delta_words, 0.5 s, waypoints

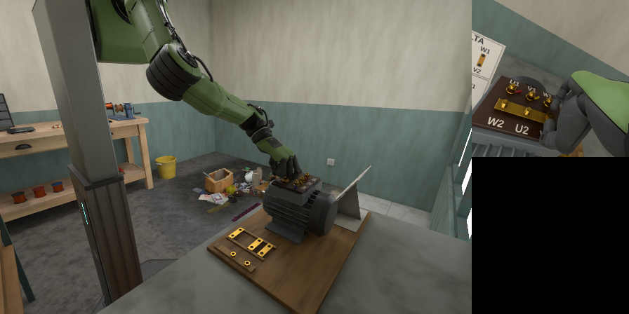R 149 279 599, 17 98 -5, 58 -14 -80, 9, tips 18 30 106, 18 64 107, 6 44 68, -10 42 60. Base. Camera 469, 0 32 95, 100 1 0

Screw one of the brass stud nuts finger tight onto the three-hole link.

R right 1 down 1 near 2 tipnear 15 ccw 52 tipleft 13 close 6t500502501i500493501m500499506r500498506 B500500500
